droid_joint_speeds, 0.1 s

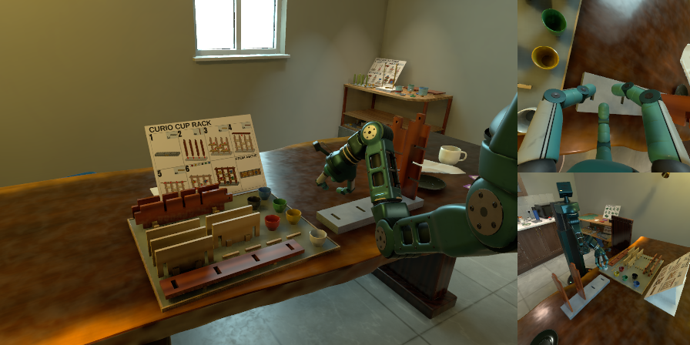R joints 20 45 96 38 -109 90, 649 -144 148, 54 -26 -80, -20 -96 17, 29, tips 0 -23 152, 20 11 152, -20 12 152. Torso joints 528. Base. Camera -135 492 605, 83 -40 -39, -43 -90 2

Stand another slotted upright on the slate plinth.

[-0.31, 0.16, -0.28, -0.14, 0.16, 0.79, 0.80, 0.000, 0.000, 0.000, 0.000, 0.000, 0.000, 0.000, 0.000, 0.000, 0.000, 0.000, 0.000, 0.00]
